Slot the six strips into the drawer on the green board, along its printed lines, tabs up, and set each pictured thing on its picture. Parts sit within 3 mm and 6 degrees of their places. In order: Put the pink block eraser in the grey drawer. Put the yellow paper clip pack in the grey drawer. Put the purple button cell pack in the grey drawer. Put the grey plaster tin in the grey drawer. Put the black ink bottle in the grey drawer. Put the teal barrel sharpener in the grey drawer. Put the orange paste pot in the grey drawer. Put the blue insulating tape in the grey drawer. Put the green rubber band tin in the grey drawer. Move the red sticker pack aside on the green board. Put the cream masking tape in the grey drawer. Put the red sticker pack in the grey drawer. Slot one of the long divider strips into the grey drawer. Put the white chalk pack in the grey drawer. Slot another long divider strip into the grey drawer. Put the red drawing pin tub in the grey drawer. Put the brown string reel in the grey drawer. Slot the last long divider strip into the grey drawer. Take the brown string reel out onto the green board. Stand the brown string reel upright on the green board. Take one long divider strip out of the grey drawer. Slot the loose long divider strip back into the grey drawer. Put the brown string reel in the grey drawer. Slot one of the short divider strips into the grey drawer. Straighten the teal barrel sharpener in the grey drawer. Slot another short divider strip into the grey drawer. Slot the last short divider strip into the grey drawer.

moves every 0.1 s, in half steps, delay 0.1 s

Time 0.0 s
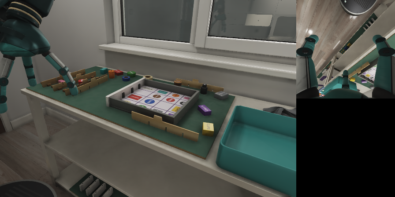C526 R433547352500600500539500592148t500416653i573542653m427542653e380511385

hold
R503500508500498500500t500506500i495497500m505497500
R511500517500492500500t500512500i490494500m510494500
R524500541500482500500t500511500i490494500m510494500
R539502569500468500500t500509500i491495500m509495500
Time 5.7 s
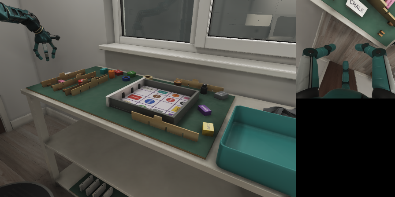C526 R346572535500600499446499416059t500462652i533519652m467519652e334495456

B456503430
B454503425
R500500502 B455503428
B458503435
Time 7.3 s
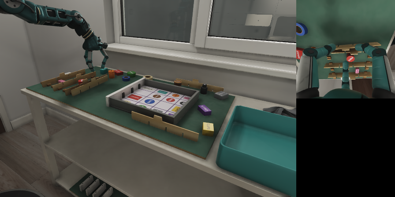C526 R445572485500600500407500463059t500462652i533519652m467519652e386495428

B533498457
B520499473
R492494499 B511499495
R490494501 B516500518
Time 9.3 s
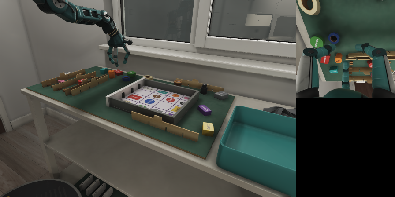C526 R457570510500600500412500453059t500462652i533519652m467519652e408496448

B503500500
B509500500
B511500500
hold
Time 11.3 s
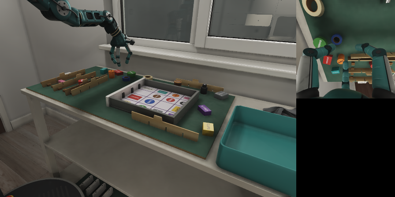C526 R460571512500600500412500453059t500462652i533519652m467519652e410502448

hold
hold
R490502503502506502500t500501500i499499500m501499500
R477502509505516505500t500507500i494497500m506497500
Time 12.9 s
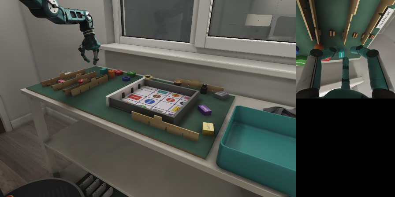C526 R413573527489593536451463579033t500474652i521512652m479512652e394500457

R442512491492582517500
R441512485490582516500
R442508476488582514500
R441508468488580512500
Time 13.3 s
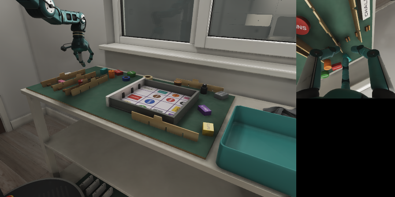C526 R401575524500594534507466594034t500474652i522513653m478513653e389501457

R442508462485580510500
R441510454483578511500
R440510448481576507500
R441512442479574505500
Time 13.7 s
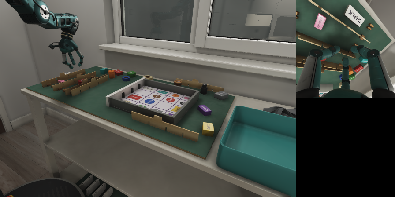C526 R389577515510597520558478579034t500474652i522513653m478513653e384507452

R442514440478570503500
R446516439480564501500
R461516453486546500500
R478516473492526499500
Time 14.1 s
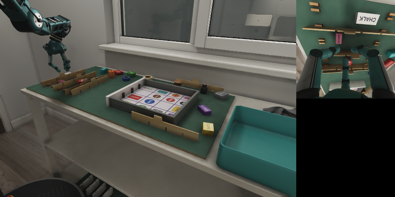C526 R378580502514599501586487549034t500474652i522513653m478513653e380514445

R492510489496512501500
hold
hold
hold
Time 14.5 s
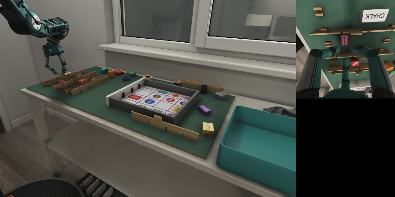C526 R377581501514599499589488544034t500474652i522513653m478513653e380514444

R500506500
R500516500500498500500
R500530502
R500542502
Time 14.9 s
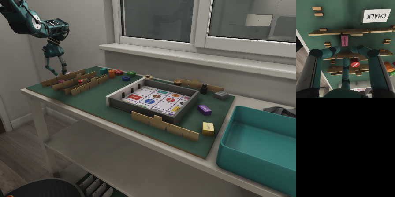C526 R377585501514599499588488545034t500474652i522513653m478513653e380514445

R500546502
R500544500
R500536500
R500528500
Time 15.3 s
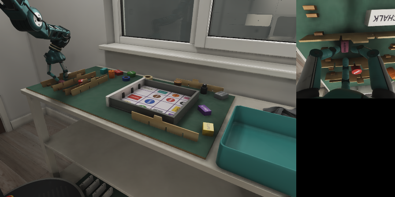C526 R377594501514599499588488545034t500474652i522513653m478513653e380511448

R500518502
R500512500
hold
hold
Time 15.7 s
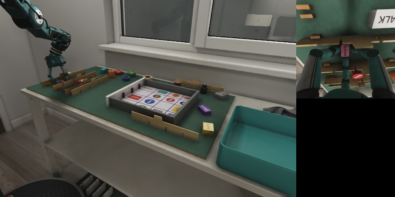C526 R377596501514599499588488545034t500474652i522513653m478513653e380510450

hold
Rt500504500i497498501
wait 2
Ri497498501
Ri497498500
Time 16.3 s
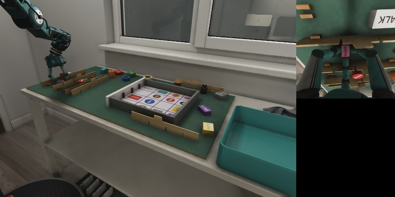C526 R377596501514599499588488545029t500478652i519511654m478513653e380510450

Ri497498500
Ri497498500
Rt500501500i497498500
Rt500502500i497498500
Rt500503500
Ri496498500
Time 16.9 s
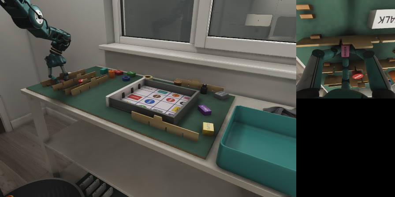C526 R377596501514599499588488545027t500478653i516510656m478513653e380510450

Rt500503500
Rt500503499
R500496498
R500488498
R500470498
R502450500502500500500
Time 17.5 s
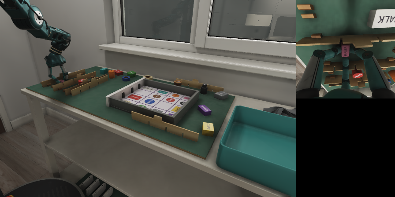C526 R377593501514599499588488545027t500479653i517510656m478513653e380512448

R511432504504496499500
R524424515508488499500
R553438532516474496500
R580464547521462495500
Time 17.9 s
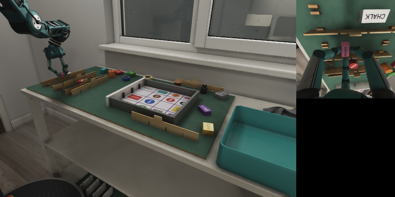C526 R380581503514599505586486550027t500479653i517510656m478513653e382514444

R599480552525454492500
R606484549525448490500
R609486536523444489500
R612484530520440485500
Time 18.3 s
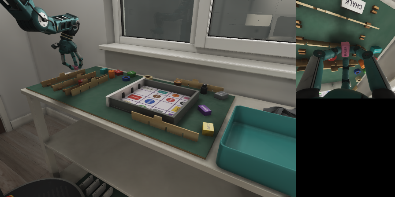C526 R403576515513595529560469574027t500479653i517510656m478513653e390511447

R610480518516438483500
R612472507513434482500
R612470491507432481500
R610472479503432479500
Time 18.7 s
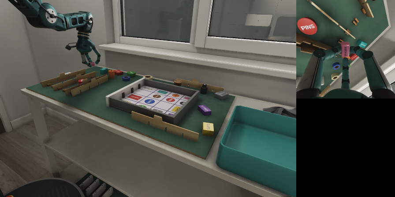C526 R423572517508590542523457587027t500479653i517510656m478513653e399508447

R606474468497432480500
R603476456493434481500
R599478445489438481500
R593482435485440482500
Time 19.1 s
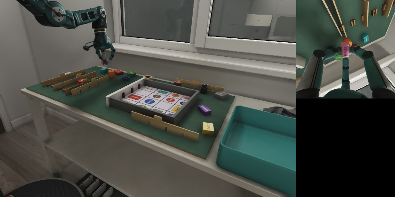C526 R445566510500591542475460588027t500479653i517510656m478513653e408507444

R588484428482444485500
R584486425480448487500
R579486419478452489500
R574488416476454491500
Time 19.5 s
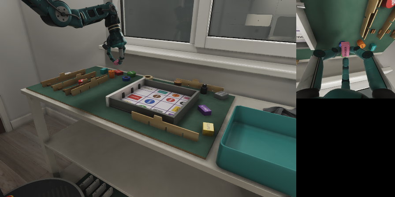C526 R463563495495596529439474575027t500479653i517510656m478513653e415506440

R572486412474456492500
R568486411473460494500
R562484412473464496500
R554484417475468498500
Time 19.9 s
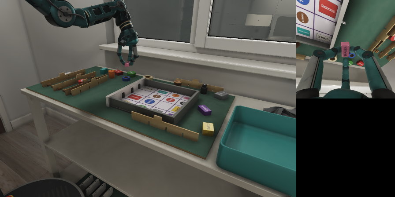C526 R478561476493599509419489557027t500479653i517510656m478513653e420506435

R539488437481476497500
R523492462488486498500
R508496483
hold
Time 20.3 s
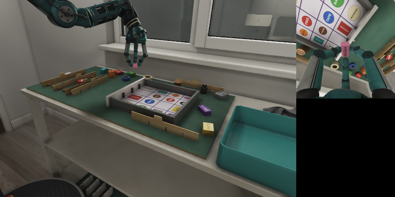C526 R485558465494600497411496545027t500479653i517510656m478513653e422506432

hold
hold
R500500500
B499500495
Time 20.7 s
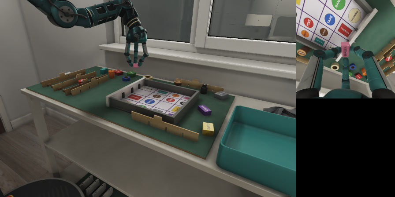C526 R485558465494600496411497545027t500479653i517510656m478513653e422506432

B498500488
B496500477
B494500468
R502500498 B492500459
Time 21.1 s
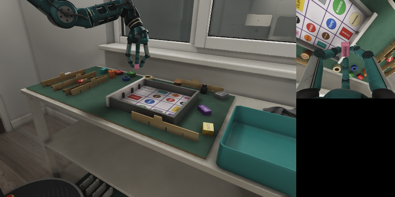C526 R488559457494600497414497550027t500479653i517510656m478513653e424506428

B490500451
B489501443
R500498498 B488501435
B487501430
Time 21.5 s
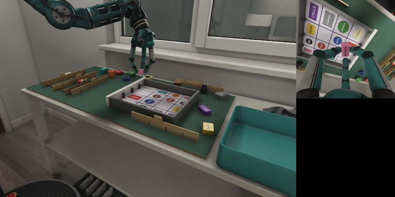C526 R495558434494600498422497563027t500479653i517510656m478513653e426506415

R500500498 B485501425
R500500498 B484501421
B484501417
B484501414
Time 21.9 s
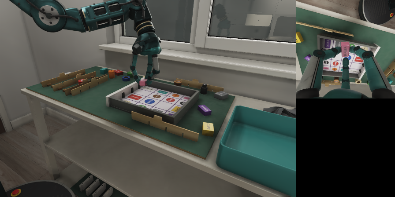C526 R497558399493600499438497579027t500479653i517510656m478513653e426506397

B483501413
R500500500 B483501412
B483501413
B484501414
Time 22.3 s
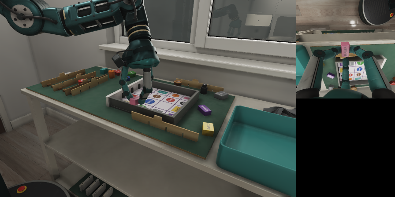C526 R491558362493600501460497591027t500479653i517510656m478513653e422506377

B484501418
B485501421
B486501427
B487501432
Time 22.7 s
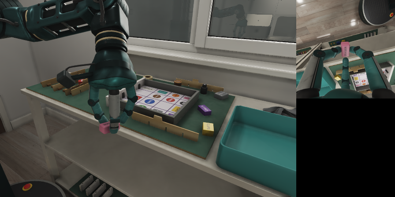C526 R477558330494600502481497598027t500479653i517510656m478513653e413506360

R500500502 B488501440
B489501447
B491501455
R502500502 B493500464
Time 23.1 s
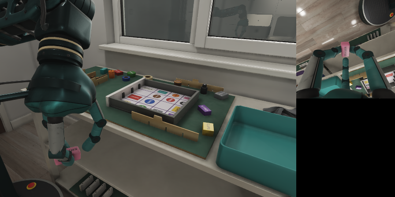C526 R463558310494600503497497600027t500479653i517510656m478513653e405507350

R502500502 B495500473
B496500482
R502500502 B498500491
B503500498
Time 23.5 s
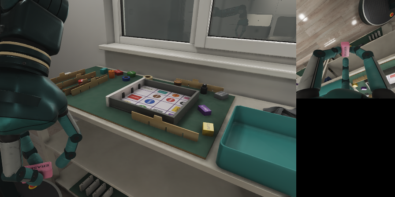C526 R458558304495600504502497600027t500479653i517510656m478513653e402506347

B510500501
B519500501
B527500500
R506504497 B536500500
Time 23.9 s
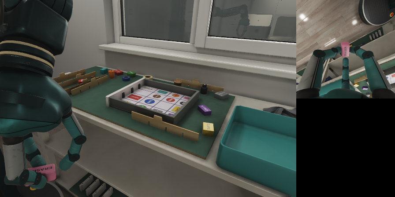C526 R463558301495600503502497600027t500479653i517510656m478513653e408506343

B543500500
B550500500
B556500500
B562500500
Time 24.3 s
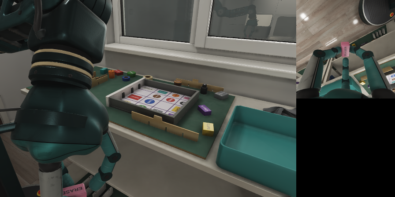C526 R483558289495600503502497600027t500479653i517510656m478513653e424506333

B567500500
B571500500
B573500500
B574500501
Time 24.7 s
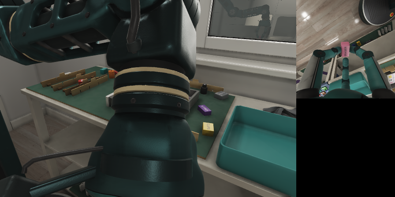C526 R505559276494600503502497600027t500479653i517510656m478513653e449506318

B575500501
B576500500
B574500500
B571500500
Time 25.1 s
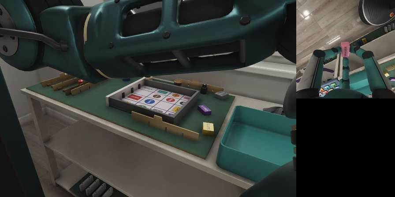C526 R532559260494600503502497600027t500479653i517510656m478513653e475506303

B568500500
B564500500
B559500500
B552500500
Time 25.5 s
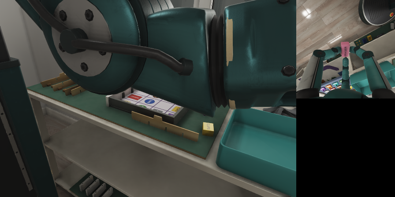C526 R557559245494600504502497600027t500479653i517510656m478513653e498506289

B545500500
B538500500
B530500500
B522500500
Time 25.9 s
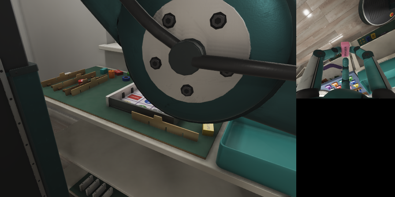C526 R569559238494600504502497600027t500479653i517510656m478513653e512506281

B513500500
B505500501
B501500505
B501500511
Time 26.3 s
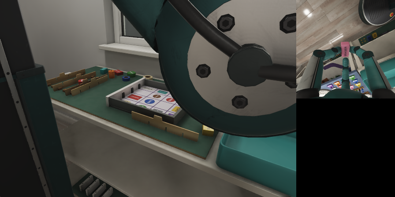C526 R572559237494600504502497600027t500479653i517510656m478513653e515506279

B502500519
B502500526
R504502501 B503500533
B504501540
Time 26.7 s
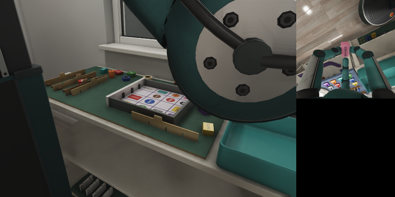C526 R577559245494600503495497600027t500479653i517510656m478513653e518506284

R499498504500498500500 B505501546
B505501552
R500500502 B505501558
B506501564
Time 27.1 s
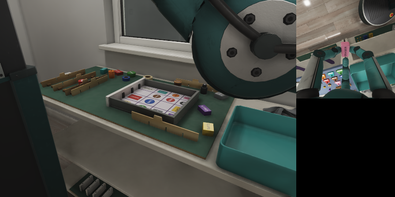C526 R589558268494600502478496597027t500479653i517510656m478513653e523507294

B506501568
B507501572
B507501577
B508501581
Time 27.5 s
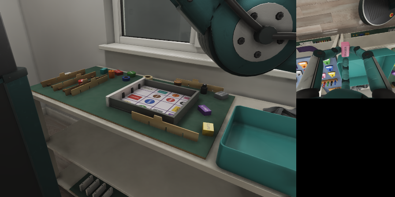C526 R597558294493600501460497592027t500479653i517510656m478513653e528506310

R500500502 B508501583
B508501585
B508501588
B508501589
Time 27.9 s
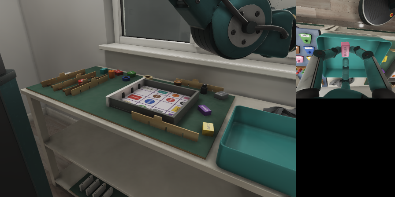C526 R600559331493600499439497579027t500479653i517510656m478513653e530506329

B509501590
B509501589
B508501589
B508501588
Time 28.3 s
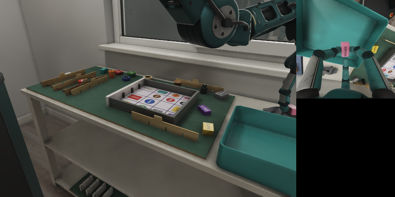C526 R594559369494600498421497561027t500479653i517510656m478513653e526506349

B508501587
B508501584
B507501581
B507501578
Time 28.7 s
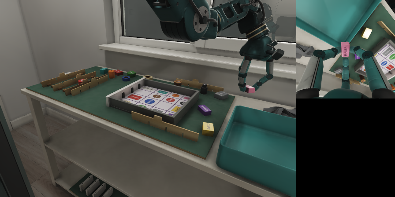C526 R579559403495600496409497541027t500479653i517510656m478513653e518506367

B507501574
B506501570
B506501565
B505501560
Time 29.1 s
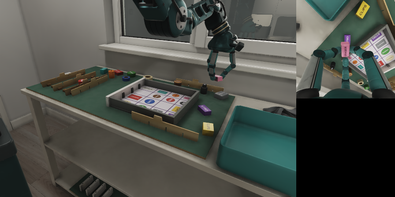C526 R561559427495600495402497521027t500479653i517510656m478513653e508506380

R502498498 B505501553
B504501547
B504501541
B503501535
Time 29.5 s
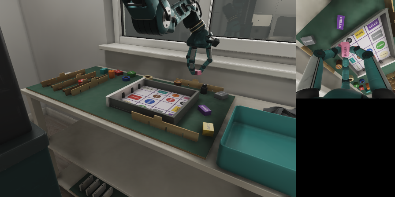C526 R545558443496600495400497506027t500479653i517510656m478513653e501506388

B502501527
B502501520
R502500498 B501501513
B500501507
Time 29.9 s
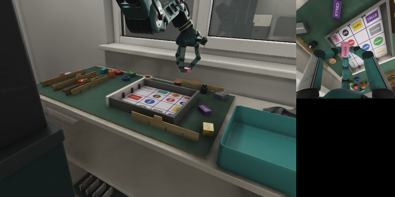C526 R539558447497600494400497501027t500479653i517510656m478513653e497506391

hold
hold
hold
hold
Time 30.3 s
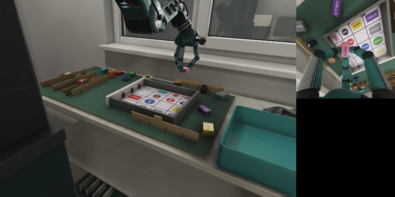C526 R539558447497600494400497501027t500479653i517510656m478513653e496506391

R502506502502490502500 B500500500
R506518501503480506500
R510548499505468507500
R514576498507460509500
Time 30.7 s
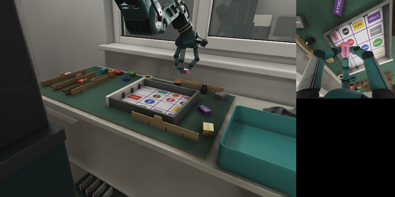C526 R540563448494600496401494488027t500479653i517510656m478513653e497508389

R514594498510456511500
R514590502512456510500
R512566500511462508500
R510534500509472505500
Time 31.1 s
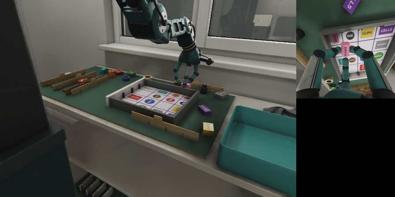C526 R542580448487599499410488459027t500479653i517510656m478513653e500510385

R506512499506486501500
hold
hold
hold
